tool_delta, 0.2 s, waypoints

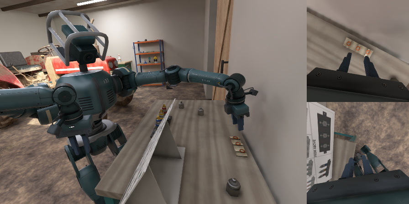R -281 323 433, 0 100 0, -98 0 -17, 25. L 350 367 592, 22 97 9, -1 9 -100, 38. Base. Camera 495, -3 35 93, 100 9 0

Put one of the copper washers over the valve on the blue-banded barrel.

R500500500 L497540542487511518500
